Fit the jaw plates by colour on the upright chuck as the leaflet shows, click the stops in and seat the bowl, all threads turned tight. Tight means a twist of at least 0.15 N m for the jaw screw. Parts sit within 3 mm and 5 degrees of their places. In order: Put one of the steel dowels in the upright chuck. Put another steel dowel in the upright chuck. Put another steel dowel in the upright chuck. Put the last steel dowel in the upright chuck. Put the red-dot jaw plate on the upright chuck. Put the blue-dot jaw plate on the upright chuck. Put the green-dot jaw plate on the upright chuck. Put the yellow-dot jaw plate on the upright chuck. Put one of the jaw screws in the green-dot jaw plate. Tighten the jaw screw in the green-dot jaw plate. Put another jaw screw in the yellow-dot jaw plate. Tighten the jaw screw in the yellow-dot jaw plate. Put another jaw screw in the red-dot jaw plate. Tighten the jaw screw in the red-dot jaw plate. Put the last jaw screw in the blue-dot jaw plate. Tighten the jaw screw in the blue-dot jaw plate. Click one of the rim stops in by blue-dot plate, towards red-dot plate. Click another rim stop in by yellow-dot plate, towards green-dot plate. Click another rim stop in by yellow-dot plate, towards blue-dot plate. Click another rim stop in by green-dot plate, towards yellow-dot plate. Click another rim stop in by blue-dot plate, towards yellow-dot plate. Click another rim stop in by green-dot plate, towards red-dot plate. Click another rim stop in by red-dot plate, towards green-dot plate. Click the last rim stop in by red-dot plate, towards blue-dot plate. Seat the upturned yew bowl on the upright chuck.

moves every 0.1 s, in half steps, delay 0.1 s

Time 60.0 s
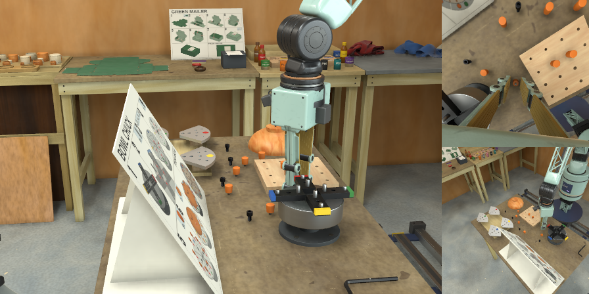C520 R541620513500600500555500583025e621455546

hold
hold
R502498501
R504484500
R511472500
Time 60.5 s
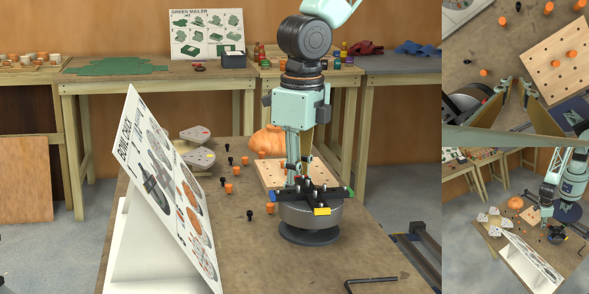C520 R541620513500600500555500583017e621455546

R528476502
R545492503
R564502505
R576502506
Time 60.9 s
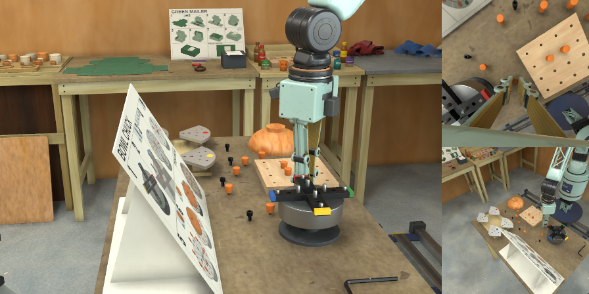C520 R546617514500600500555500583017e625450547

R572506506
R557506506
R533512504
R517516501
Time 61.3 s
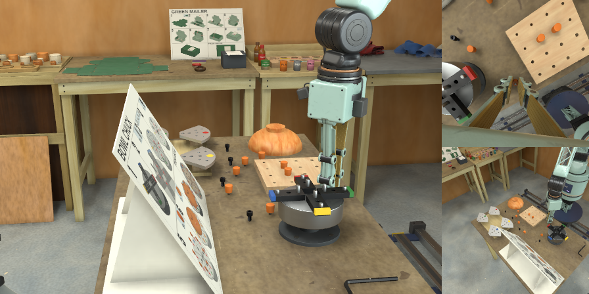C520 R560617515498600500555501583017e632444547

R504514500
R500510500
hold
hold
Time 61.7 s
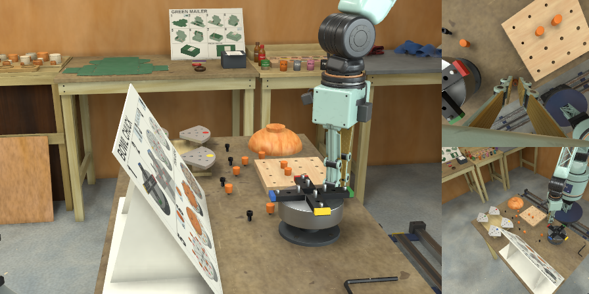C520 R562620515500600500555500583017e631445546

hold
R500500500500500500513
hold
hold
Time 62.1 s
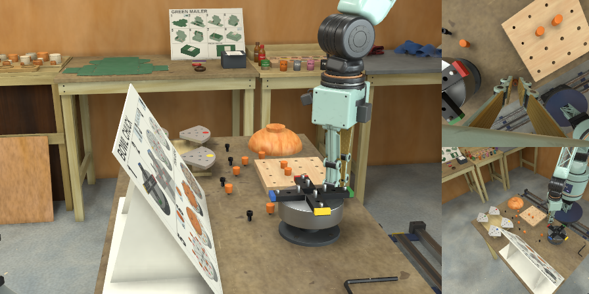C520 R562620515500600500555500583017e631445547

hold
R500496500
R497484501
R493470506500502500500
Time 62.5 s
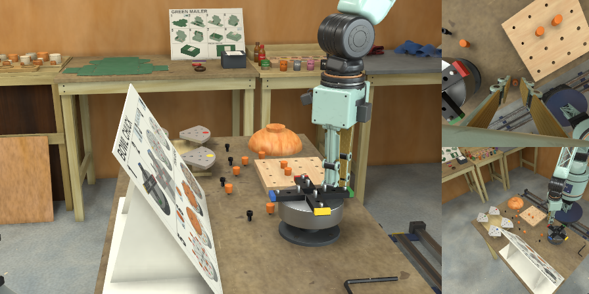C520 R562620515500600500555500583030e631445547

R481470522500506500500
R467478540500508500500
R450488558500512500500
R437490572500516500540
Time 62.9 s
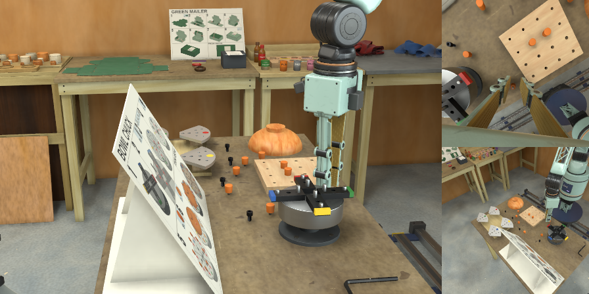C520 R557614521500600500559500581030e632443550

R427490584500522500540
R424488586500524500540
R423486588502524501540
R421488587502524501540
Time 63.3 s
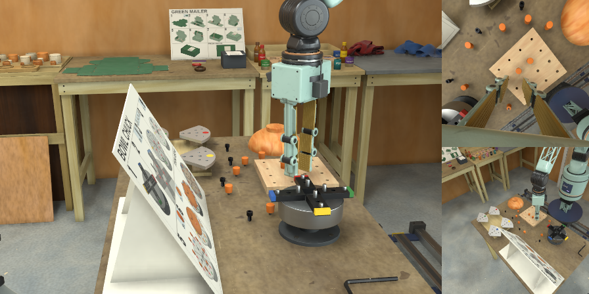C520 R542612537501600499571500571050e625446561

R422490586501526503540
R421490587503526503534
R424488586503526503500
R423488588503528503500
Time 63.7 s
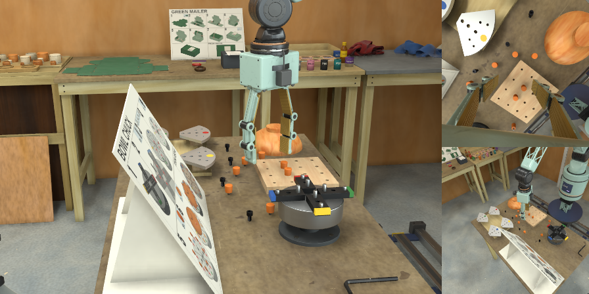C520 R526609555501600499582499557105e617451571

R423488588503528503500
R421490587503526503500
R421490587503526503500
R423488588503526503500
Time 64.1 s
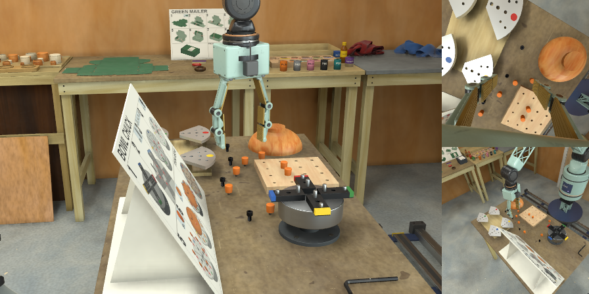C520 R510607573501600499592499540105e610458581

R421488587501526503500
R421490587501524503500
R422490586503522503500
R426492581503520503500
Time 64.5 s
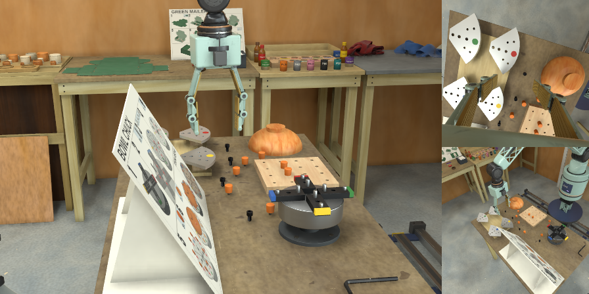C520 R494604591502600499597499523105e601468591

R435494572503518503500
R447500559503514503500
R464514536503510503500
R478528521503506503500
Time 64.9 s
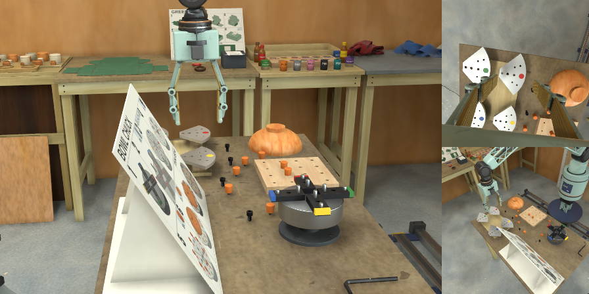C520 R482603605501600499599499511105e593480600

R490530507
R497518501
R501506498501500503500
hold
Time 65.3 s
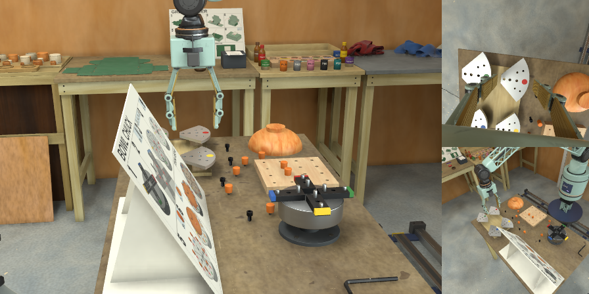C520 R480608607501600500600499509105e591485601

hold
hold
R500510500
R500520500
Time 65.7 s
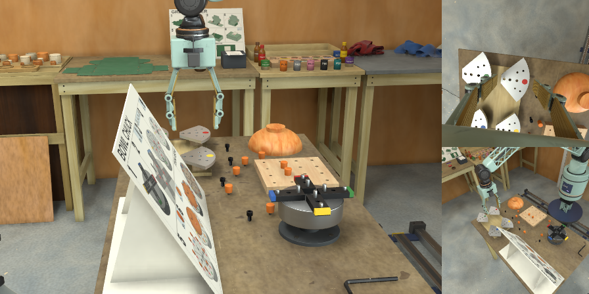C520 R480608607500600500600500509105e591484601

R499524502
R500516500
R500508500
R500506500500502500460
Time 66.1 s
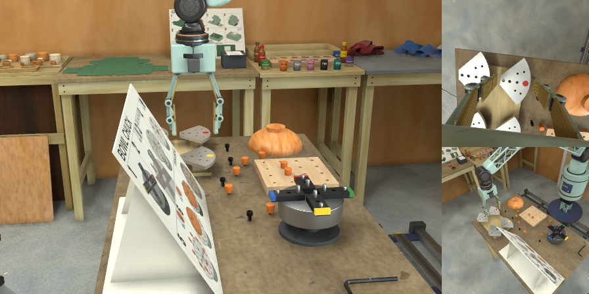C520 R480611607500600500600500509105e590486601

R500504500500502500460
R500502500500500500460
hold
R500500500500500500460
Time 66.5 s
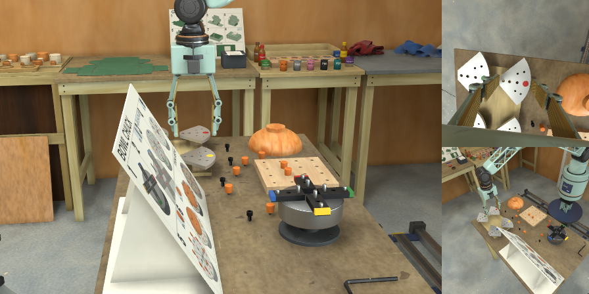C520 R480612607500600500600500509089e590486601

R500500500500500500490
R500496500500500500490
R501482498500500500490
R503468493500498500500
R512464477500492500500
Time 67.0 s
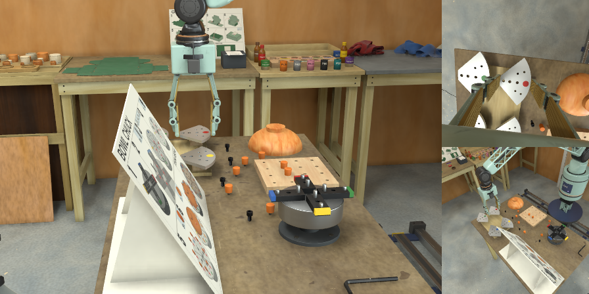C520 R480611607500600500600500509088e591485601

R523474458500486500500
R536482435500478500500
R543484419501472498500
R551484407501468498500
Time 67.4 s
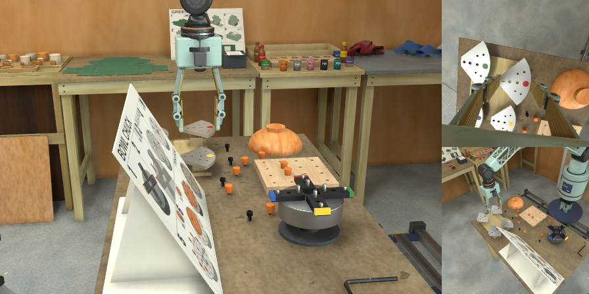C520 R484606599499600500598501518088e595477596

R551484400499464497500
R554484399499460497500
R553482401499458497500
R554484399499456497500
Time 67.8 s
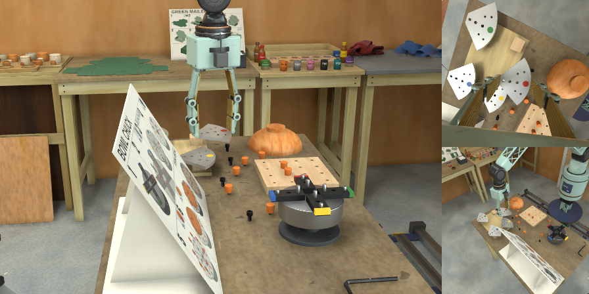C520 R495603579499600501590501543088e602467585

R555484397497454497500
R554484399498454495500
R556484400500454496500
R554484399499454497500
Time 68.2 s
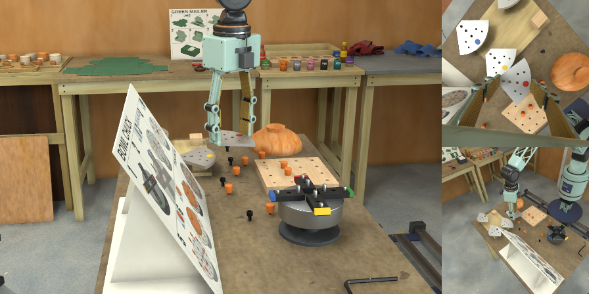C520 R506600558499600501572500569088e610459574

R552484398499454497500
R551486400497456497500
R554484399497456497500
R556486400499456497500
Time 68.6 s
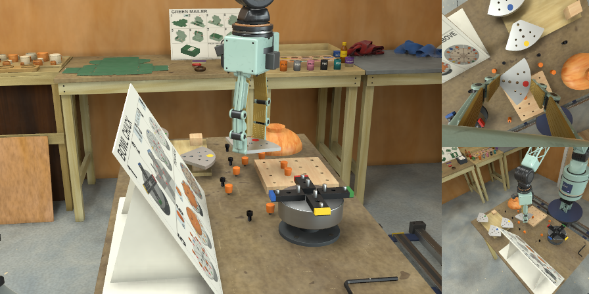C520 R518597538499600501546499589088e617453563

R554484399499456497500
R554484399499458497500
R551484400496462498500
R550486404496466498500
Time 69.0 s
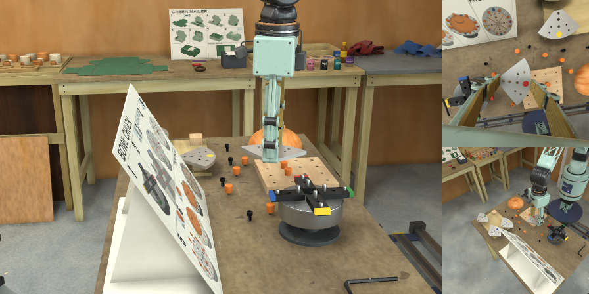C520 R529594517499600501516499599088e624449552

R548488412499470497500
R539490428499476497500
R529494445498484499500
R516504470496492498500
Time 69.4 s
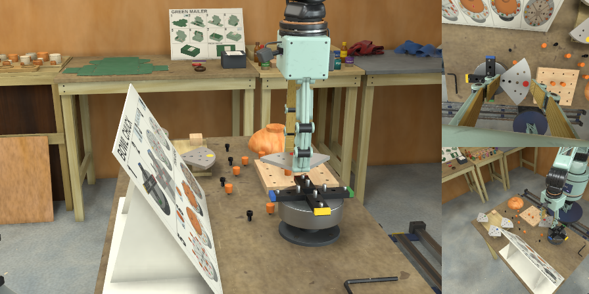C520 R539592499499600501494499600088e630447543

R508514486496496498500
hold
R500504500
R498498499500500500500
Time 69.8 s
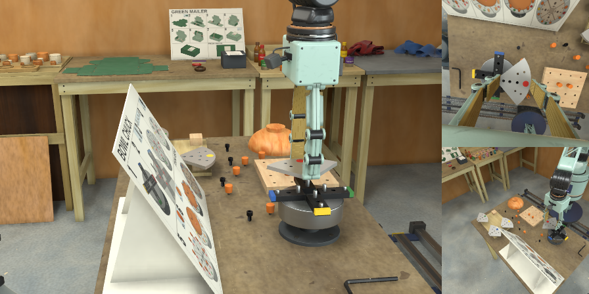C520 R541594495500600500489500599088e631448541

hold
hold
R502500501
R502504501
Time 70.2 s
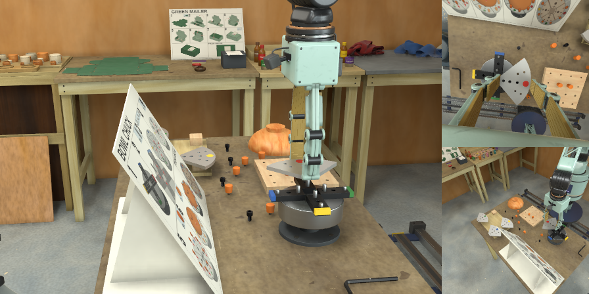C520 R541594495500600500489500599088e631448541

R500506500501500503500
R500506500
R500506500
R500508500
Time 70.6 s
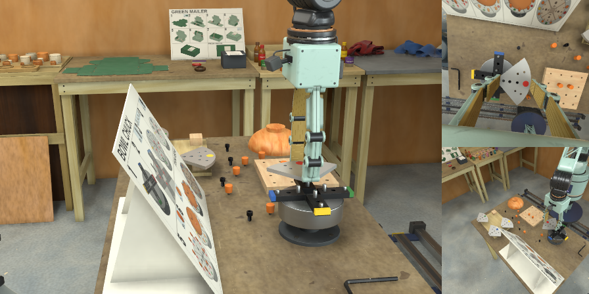C520 R541595495499600500489500599088e631448540

R500510500
R500510500
R500510500
R500510500
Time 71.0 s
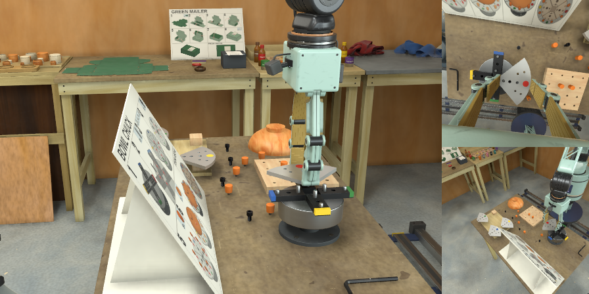C520 R541597495499600500489500599088e630449540

R500512500
R500510500
R500506500
hold
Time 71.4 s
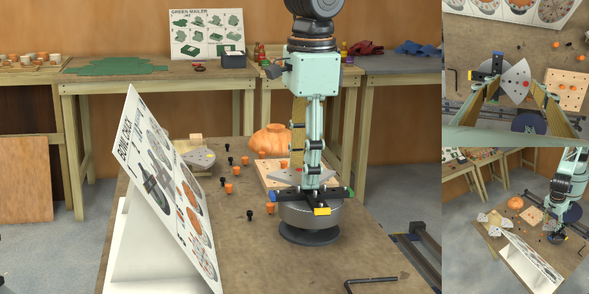C520 R541599495499600500489500599088e629449540

hold
R500502500
R500500500500500500510
R500500500500500500509
hold
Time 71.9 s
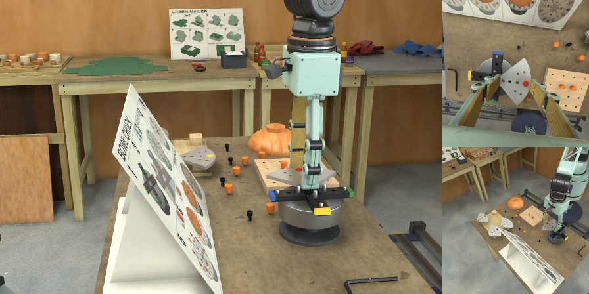C520 R541599495499600500489500599088e629449540

hold
R500496500
R500480500
R500460500500504500500
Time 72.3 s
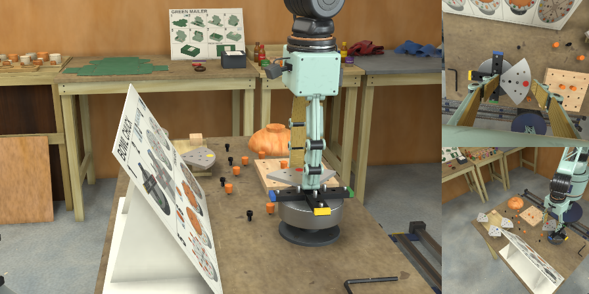C520 R541598495499600500489500599097e630449540

R497444501498510499500
R492440507498516499500
R477452518498518499500
R463474529498520499508
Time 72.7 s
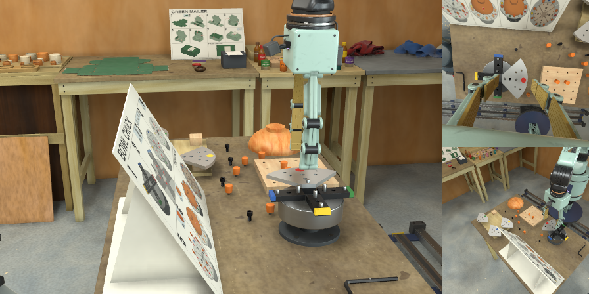C520 R540587496499600499497501600097e633445542

R441494544496524498500
R428502558496532498500
R415506567496538500500
R412508570497540503500
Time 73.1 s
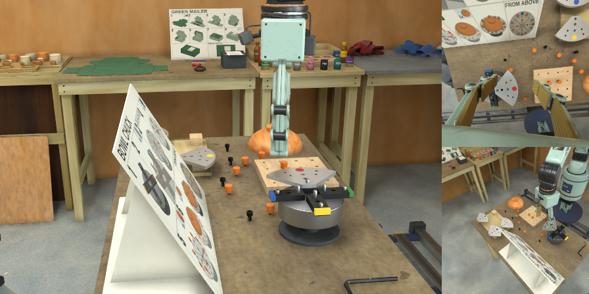C520 R527585505500600497517503599105e627448547

R411506572496542505500
R412506570496544505500
R412506570496546505500
R409506571496548505500
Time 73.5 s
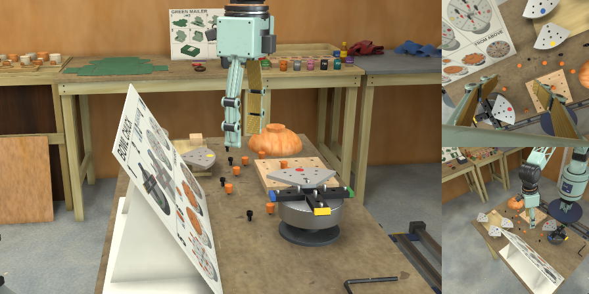C520 R509586520498600495546506589105e616456556

R411508572497548507500
R412506570497548507500
R410506569497548507500
R410508569499546508500
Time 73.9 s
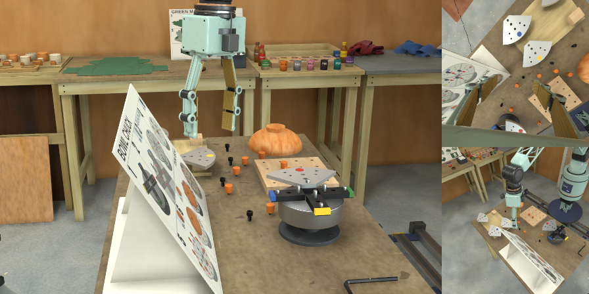C520 R491587534494600493573509568105e606465564

R410506569498546510500
R410506569498546510500
R412508568499542508500
R417510563500538509500
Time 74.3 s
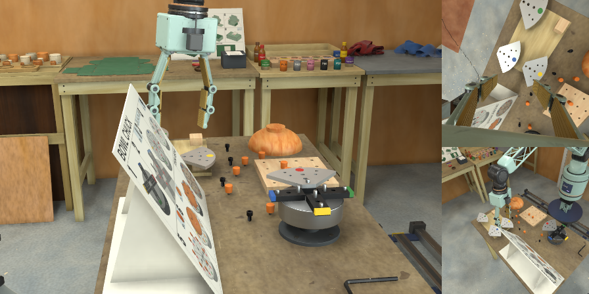C520 R473588548489599494591512540105e597477571

R429522551501532507500
R445536534501526507500
R461560518501524507500
R475568506501522507500
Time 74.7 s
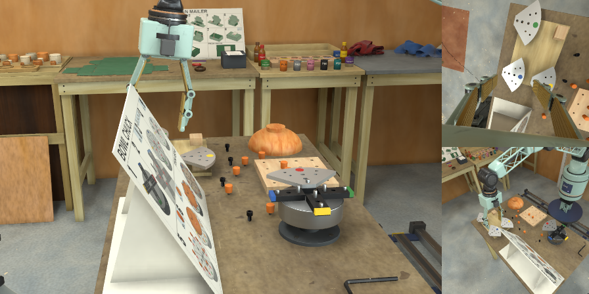C520 R459593558486599496597514519105e588493575

R485560500501516507500
R490548498502510505500
R496526498
R499514497
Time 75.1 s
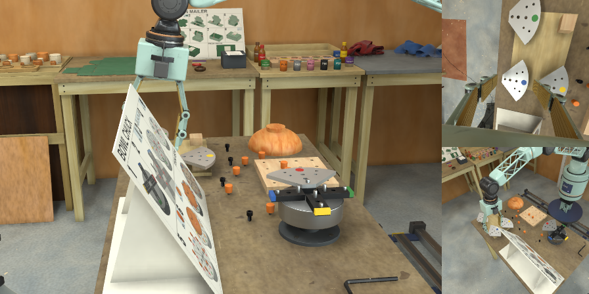C520 R456605558484599498598516508105e585499575

hold
hold
hold
R497514501
